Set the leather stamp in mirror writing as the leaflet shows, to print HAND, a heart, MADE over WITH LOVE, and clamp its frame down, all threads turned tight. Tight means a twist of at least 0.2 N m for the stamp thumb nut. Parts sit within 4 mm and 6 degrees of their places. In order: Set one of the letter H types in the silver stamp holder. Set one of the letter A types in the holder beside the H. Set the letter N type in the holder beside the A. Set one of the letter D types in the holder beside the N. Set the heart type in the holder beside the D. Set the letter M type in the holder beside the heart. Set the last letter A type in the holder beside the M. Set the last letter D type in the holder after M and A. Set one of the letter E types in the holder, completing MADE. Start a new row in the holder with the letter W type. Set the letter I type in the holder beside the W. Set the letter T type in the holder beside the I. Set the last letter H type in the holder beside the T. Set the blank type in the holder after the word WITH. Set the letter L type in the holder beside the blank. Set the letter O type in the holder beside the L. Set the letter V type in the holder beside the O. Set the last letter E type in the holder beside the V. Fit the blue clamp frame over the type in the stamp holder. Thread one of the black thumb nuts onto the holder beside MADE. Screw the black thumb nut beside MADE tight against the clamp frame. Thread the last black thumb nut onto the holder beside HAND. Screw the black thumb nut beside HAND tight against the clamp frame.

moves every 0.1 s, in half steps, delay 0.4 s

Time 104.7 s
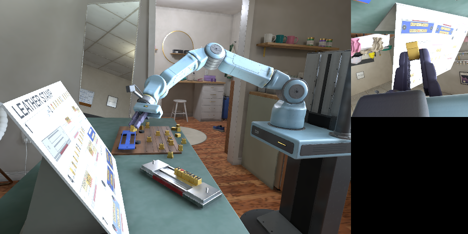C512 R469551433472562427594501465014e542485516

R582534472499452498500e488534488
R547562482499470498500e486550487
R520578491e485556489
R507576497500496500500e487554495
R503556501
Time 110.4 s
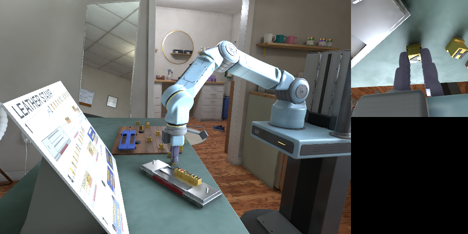C512 R503576420500600500472500596015e548487477

R500410494500478500500
R499436487499458498500
R499478481501440497500
R499500477502430499500
R500500478500430500500
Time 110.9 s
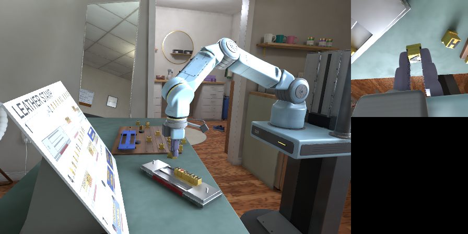C512 R503565420499600500467500595015e550480479

R500500478500430500500e495520493
R498502479500428500500
R498502479500430500500
R500500478499430498500
R500500478499430498500
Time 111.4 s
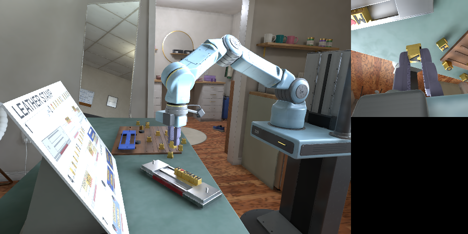C512 R502560415500600500421500561015e550484475

R500500478498430501500
R499500477498430501500
R498500479500430500500
R498500479500430500500
R500504480500434500500
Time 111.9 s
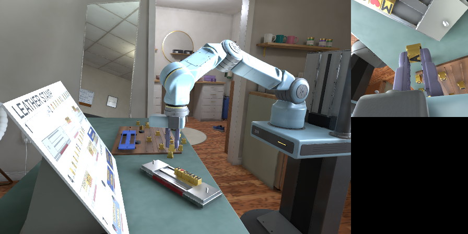C512 R502560409500600500400500499015e550488471

R498524486500450500500
R498544490500466500500e492538492
R500544494500482500500
R499530498
R502514499
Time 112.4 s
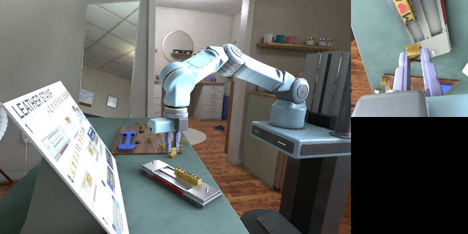C512 R502561404500600500420500440015e551493466

hold
hold
hold
R503506497
R507514491499498498500
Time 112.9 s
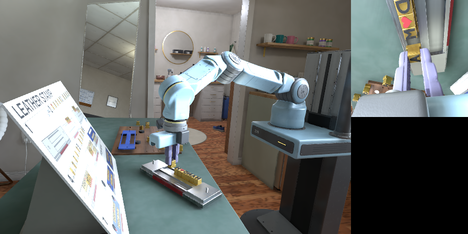C512 R502569402500600500427500432015e549498466

R507516491
R503514497500500500500
R502512499
R502510499
R503508497
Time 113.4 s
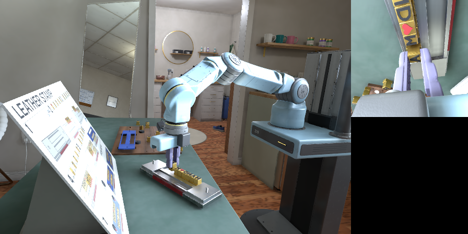C512 R503571401500600500428500431015e550500464

R503502497
R503502497
hold
hold
hold
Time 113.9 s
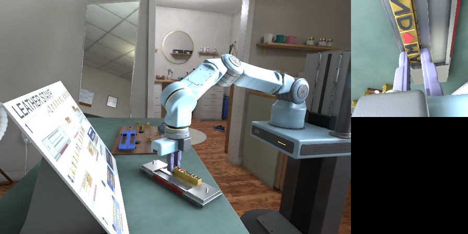C512 R503573401500600500427500431015e550501464

R500502500500500500510
R500502500500500500506
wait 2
R500498500
R500492500
R499482503
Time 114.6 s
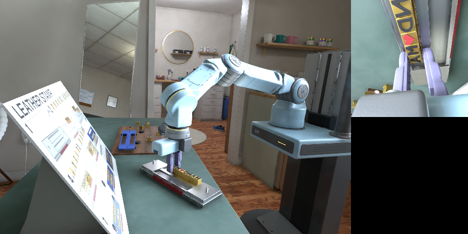C512 R504574401500600500427500431021e550500464

R499472503
R495460515500506500500
R490450539500514500500
R481456573500526500500
R475478600500536500500e476458588
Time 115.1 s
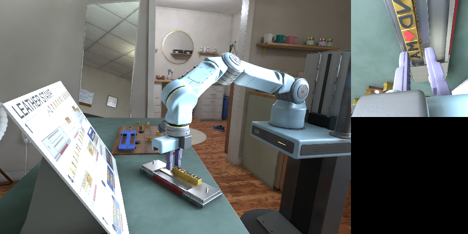C512 R504570401500600500427500431021e550498465

R468496615500542500500
R469500617499542498500
R469500617499544498500
R470500619500544500500
R468500620500544500500
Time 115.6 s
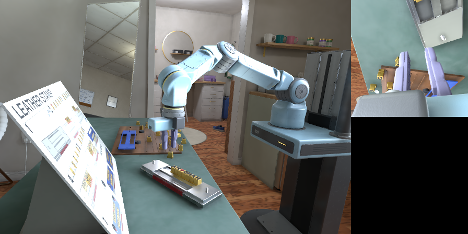C512 R498562422500600500412499453021e546486483

R468500615500542500500e498486579
R468500615502542499504e500492576
R469500617502544499500
R468500620500544500500
R467500618500542500500
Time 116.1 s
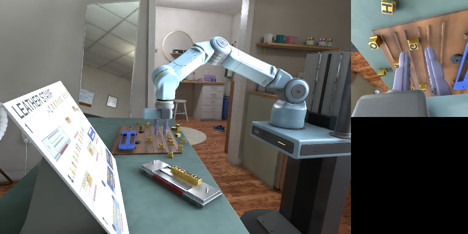C512 R490562454500600499400500492021e544480506

R467500618500542500500
R469500617500544500500e505506559
R469500617500544500500e506510556
R469502617500542500500e504516550
R467500618502544499500e504520546
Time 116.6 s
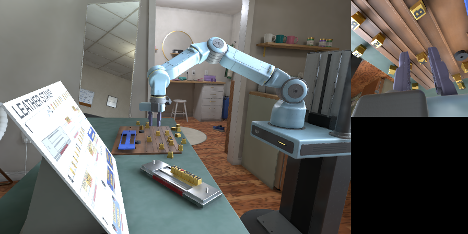C512 R481562486500600499405500532025e546478524

R467500618502544499500
R468500615500542500500
R469502613500540500500
R475514591501534502500
R483534562501524502500
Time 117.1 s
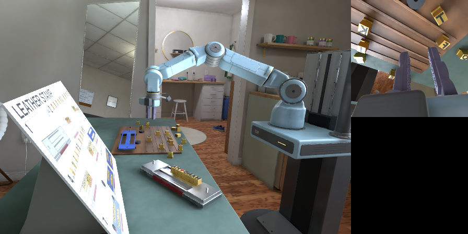C512 R473562518500600500426500568025e547483537

R491540534500512500500
R495534515502504499500
R500520504
hold
hold
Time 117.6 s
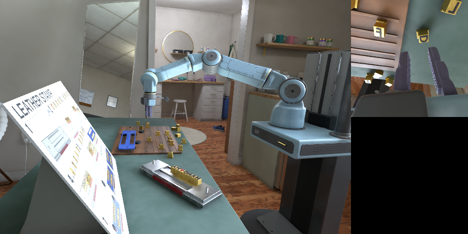C512 R467568539500600499447501585025e545492543

hold
R494514502500504500500
R490526507500506500500
R492532506
R497524503
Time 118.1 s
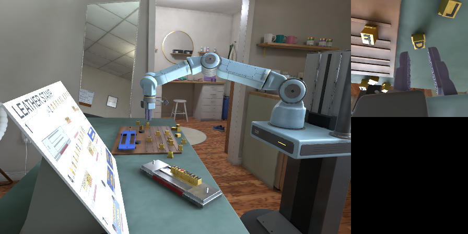C512 R467570540500600500447500585025e545494543

R501514502
hold
R499500503
R498500501500500500475
hold
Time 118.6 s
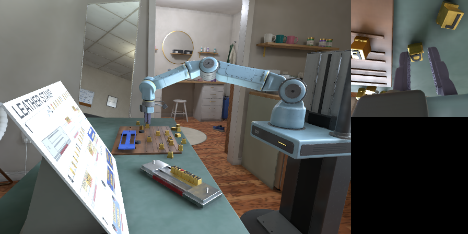C512 R466576541500600500449500586025e543500542

hold
hold
hold
hold
R500498500
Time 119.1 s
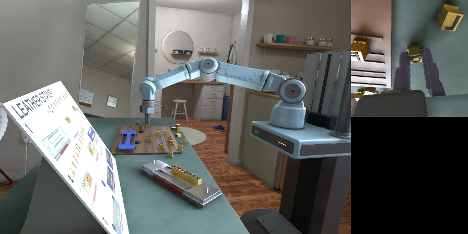C512 R466576541500600500449500586016e543500542

R500482500
R500462500
R501440502e510468504
R500430500
R500440500
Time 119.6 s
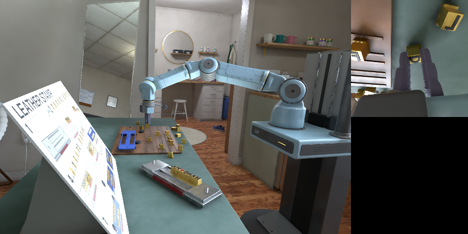C512 R465575541500600500449500586015e543499542

R501464497
R500484500
hold
hold
hold
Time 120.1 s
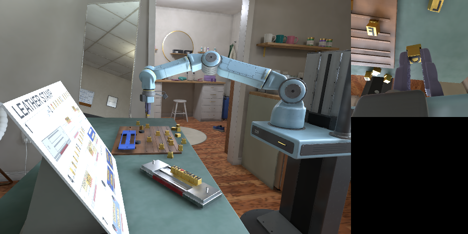C512 R466560541500600500449500586015e545491542

B500501500
B500509500
B499524500
B499539500
B500547500
B501546500
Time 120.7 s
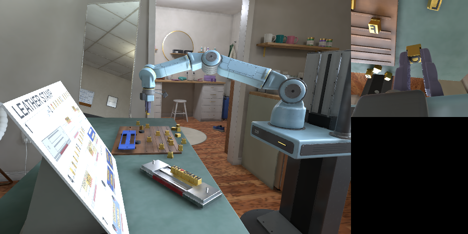C512 R466560541500600500449500586015e546491540

B500538500
B499523500
hold
hold
hold
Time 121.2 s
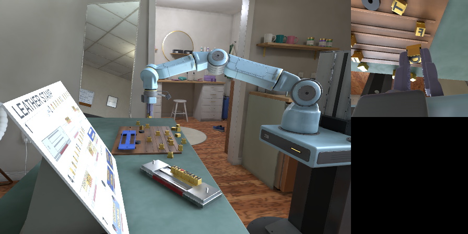C512 R471560518500600500449500586015e551491519

hold
hold
hold
R504500483500492500500
R510500463500482500500
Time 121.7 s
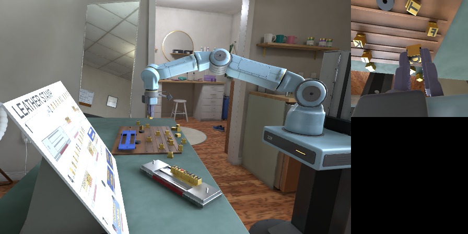C512 R472560517500600500449500586015e552491517

R517498432500468500500
R523498406500456500500
R528500386500448500500
R529498379500446500500e501474467
R530498381500444500500
R529500379500444500500
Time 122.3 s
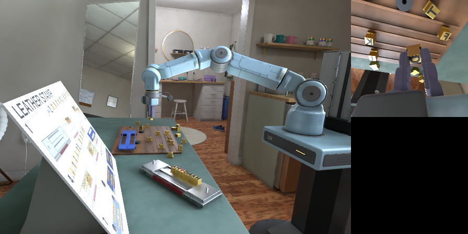C512 R475560506500600500435500576015e553485514

R531500378499444498500
R530498376499444498500
R529498379498444501500
R531500378498444501500e494502444
R530500381500444500500e492510440
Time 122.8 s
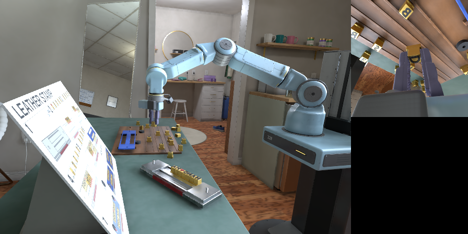C512 R482560473500600501406500533015e552480502

R531500378500444500500e493510431
R529500379500444500500e495514426
R529500379500444500500e498518423
R528502382500446500500e500522422
R526506391500450500500
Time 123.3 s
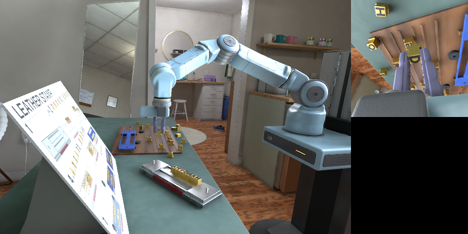C512 R491560440500600500402500481015e551480485

R520526418498462501500
R512544451498478501500
R505542481500490500500
R501528493
R500514500
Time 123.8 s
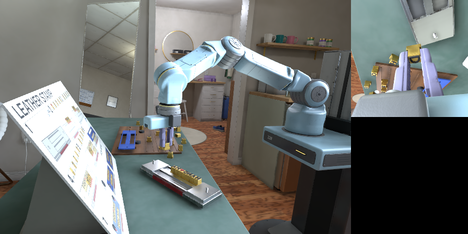C512 R498561409500600500423500436015e551487465

hold
hold
hold
hold
hold
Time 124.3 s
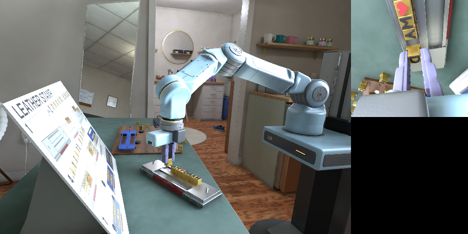C512 R499569405500600500428500431015e550491463

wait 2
R501504497
R505508496
R508510492
R506508493
R503510497499500498500
R502512499
R502512499
R503510497
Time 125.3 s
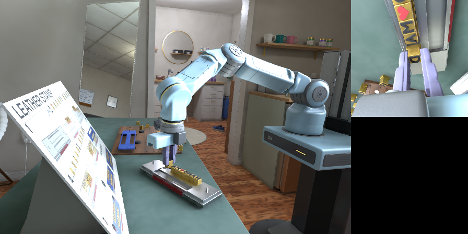C512 R500571404499600500428500431015e550492462

R503510497
R503502497
hold
hold
hold
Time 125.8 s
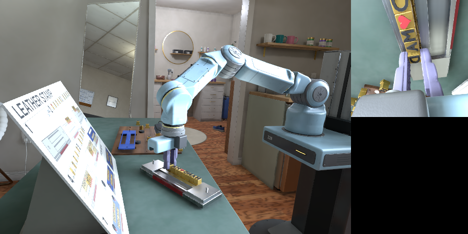C512 R501573403500600500428500431015e549493462

R500502500500500500510
R500502500500500500506
hold
hold
R500498500
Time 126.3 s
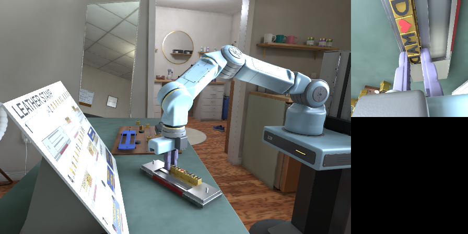C512 R501573403500600500428500431017e549493462

R499492503
R499482503
R499470503
R500460515500502500500
R503448542500506500500
R506456576500510500500e506448576
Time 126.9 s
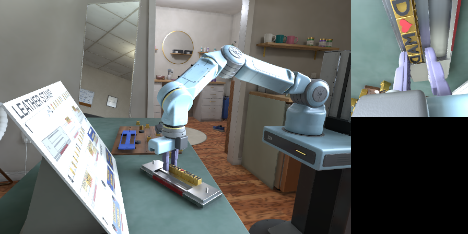C512 R501572404500600500428500431021e550492462

R509478603500514500500e503454594
R509496620500518500500e506460602
R508500622500518500500
R509500624499518498500
R511500623499518498500
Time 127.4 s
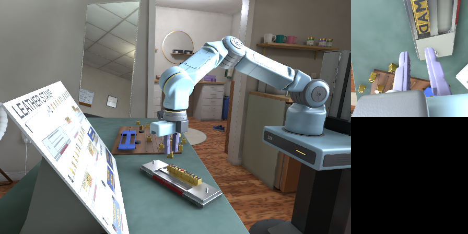C512 R502562415500600500424500435021e551480476

R511500623500518500504e525474589
R510500622502518499500e527480584
R508500622502518499500e530482581
R507498621500518500500
R510500622500516500500
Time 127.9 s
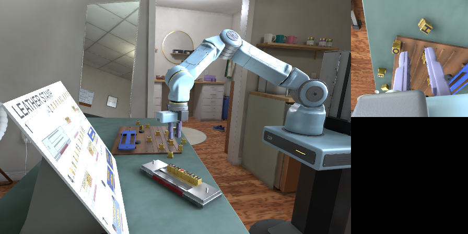C512 R505562449500600499414499449021e556471502

R511502623499516498500
R510500622499518498500
R508500622500518500500e537498567
R509500618500518500500e535502563
R507502614500516500500e533504558
